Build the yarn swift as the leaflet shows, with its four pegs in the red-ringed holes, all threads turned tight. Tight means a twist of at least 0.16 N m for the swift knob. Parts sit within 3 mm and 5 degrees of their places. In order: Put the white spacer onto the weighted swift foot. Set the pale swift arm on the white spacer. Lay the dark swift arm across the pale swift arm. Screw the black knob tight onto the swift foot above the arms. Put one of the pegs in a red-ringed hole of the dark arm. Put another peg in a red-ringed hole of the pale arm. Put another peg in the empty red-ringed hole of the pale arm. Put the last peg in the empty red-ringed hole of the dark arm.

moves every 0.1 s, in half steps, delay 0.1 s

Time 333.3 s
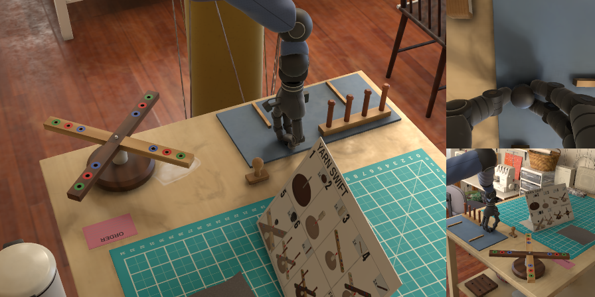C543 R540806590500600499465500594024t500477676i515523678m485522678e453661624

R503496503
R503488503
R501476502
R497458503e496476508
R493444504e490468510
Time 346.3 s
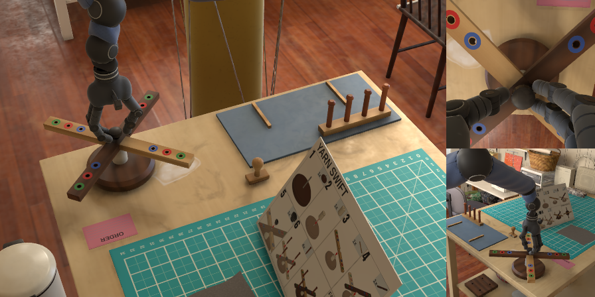C543 R423779569500600500410500457030t500473676i515526678m485525678e370643654

Rt500504500i500501500m500502500
R504496502498496501500t500499500i500501500m500501500
Rt500505498i500495499m500494499
Rt500513495i500489497m500488497
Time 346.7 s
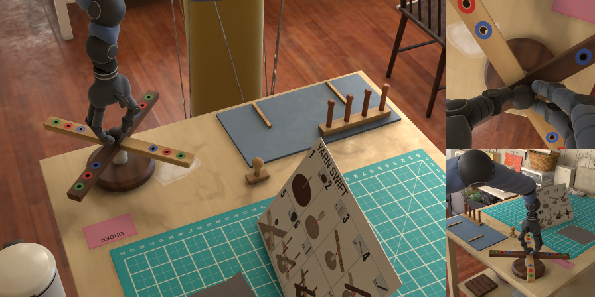C543 R423779569500600499417499444028t500475676i515525678m485526678e367647654

Rt500515494i500487496m500486496
Rt500512496i500490497m500489497
Rt500512496m500489497
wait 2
R501494504
hold
Rt500513495i500490497m500488496
Rt500515494i500488496m500487495
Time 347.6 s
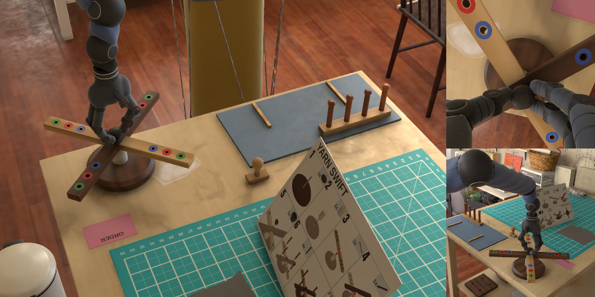C543 R423779569500600499417500444024t500477676i515523678m485524678e367647654

R503496503500516500500t500518493i500486495m500484495e493522495
R501496502500554500500
R501496502502586499500t500518493
R501496502502600499500
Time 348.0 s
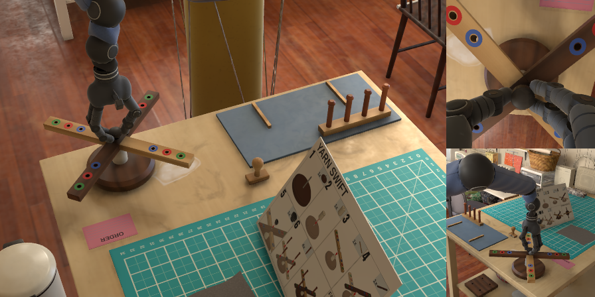C543 R423779569500600500403500476023t500477676i515522677m485523678e365651653

R501496502499602498500
R501496504499600498500
R501496504500600500500e492526494
R501496504500600500500
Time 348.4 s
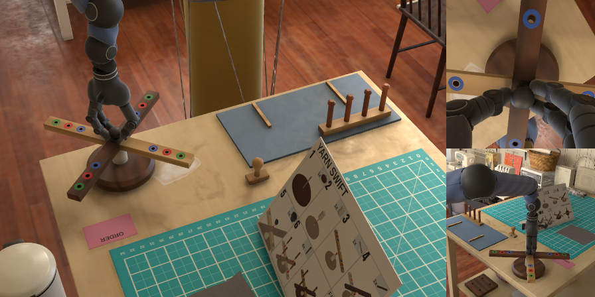C543 R423779569500600500413500549023t500477676i515522677m485523678e361657653

R503496503500600500500
R501496504500600500500e493526495
R501496504500602500500
R501496504499600498500
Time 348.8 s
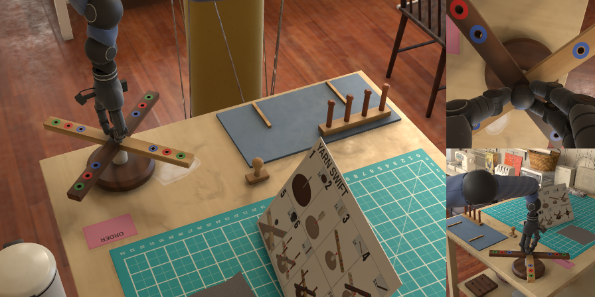C543 R422779568500600500469500595023t500477676i515522677m485523678e360662653

R501496504499600498500e493522498
R502496506500600500500
R502496506502598499500
R502496506500600497500e495522497
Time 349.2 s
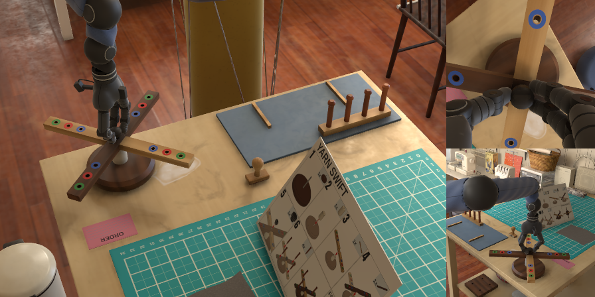C543 R422779568500600500533501595023t500477676i515521677m485522678e358665653

R502496506500600500500
R502496506500596500500
R504496505500596500500
R502496506500598500500e496518498
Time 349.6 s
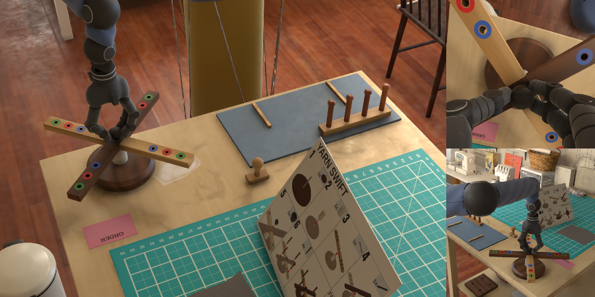C543 R422779569500600500588500548023t500477676i515521677m485522678e357669653

R504496505499596498500
R504496505499594498500
R504496505502596499500e499518496
R504496505502594499500
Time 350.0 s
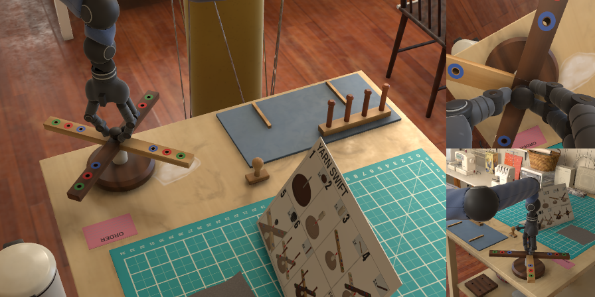C543 R422779569500600500595500470023t500477676i515522677m485523678e355673653

R504496505500596500500
R504496505500594500500e497520497
R504496505499590498500
R504496505499590498500e502502499
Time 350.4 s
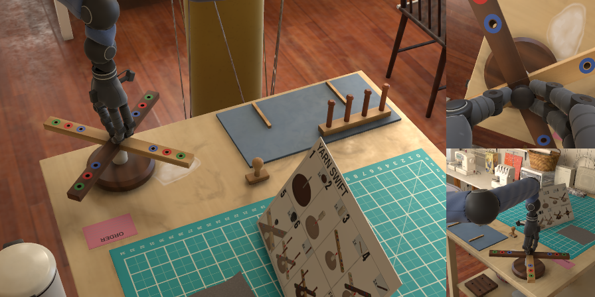C543 R422779569500600500561500421023t500477676i515522677m485523678e355676652

R503496503500592500500
R503496503500592500500t500515494i500490497m500488495e505502496
R503496503499586498500t500506498i500496499m500495498e504490499
R503496503499574498500t500499500i500501500m500501500
